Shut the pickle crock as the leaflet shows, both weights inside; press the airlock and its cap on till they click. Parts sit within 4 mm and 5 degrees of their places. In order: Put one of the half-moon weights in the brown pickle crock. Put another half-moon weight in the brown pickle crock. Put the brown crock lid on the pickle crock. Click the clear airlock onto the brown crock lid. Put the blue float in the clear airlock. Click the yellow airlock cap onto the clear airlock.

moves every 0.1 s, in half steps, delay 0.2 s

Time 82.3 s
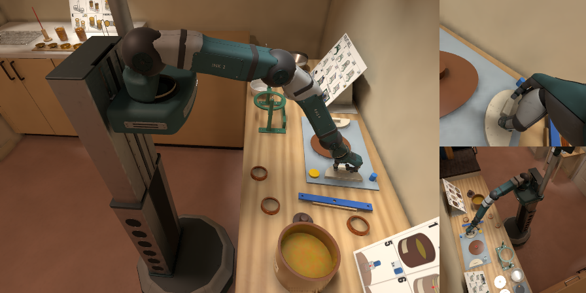C544 R618705423502598519598502481030t515516624i515578625m506543575e534584411

Rt500504500i500496500
Rt500499500i500496500
Rt500502500i500497500m500500499
Rt500508499i500492499m500500497
Rt501515497i501487497
Rt501515497i502487497m500500497
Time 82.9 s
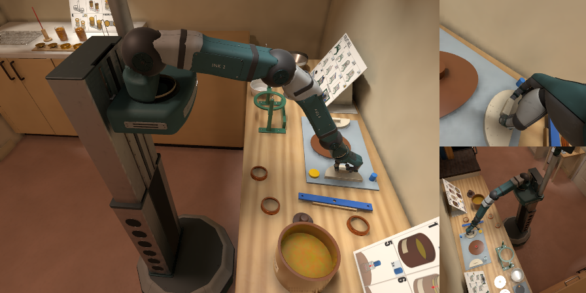C544 R618705423502598519598502481023t515520624i515572626m506543574e534584411

Rt501516496i502484496m500500497
Rt501516497m500500497
Rm500500497
Rm500500497
R500498500
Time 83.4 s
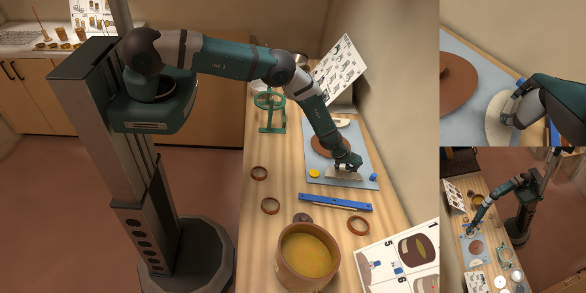C544 R618705423502598519598502481021t515522624i515571625m506544569e534584411

R500488500m500500497
R500476500501502498500
R503462499m500500497
R500456500504504498500
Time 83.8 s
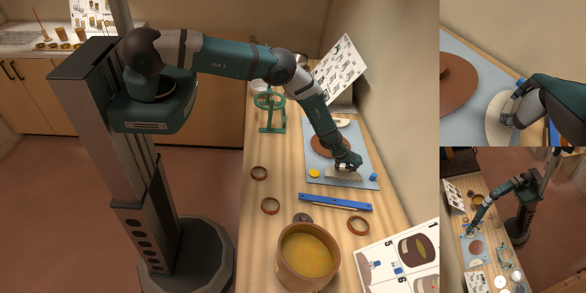C544 R618703423502598519598501481021t515522624i515571625m506544566e534581411

R499466502509512497500
R497484501516520494500m500501499
R497496501520524491500
R496498502522526488500
